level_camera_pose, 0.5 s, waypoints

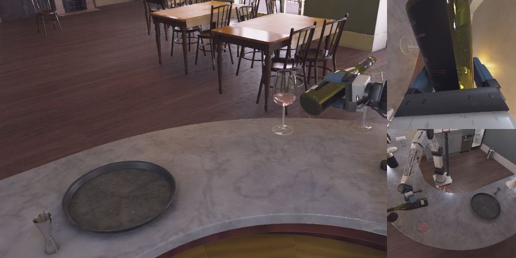R 400 446 1068, -76 7 65, -20 -97 -14, 79. Camera 1709, -3 46 89, 100 6 0
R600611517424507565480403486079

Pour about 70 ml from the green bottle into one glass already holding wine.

R594610516423507563479403485069
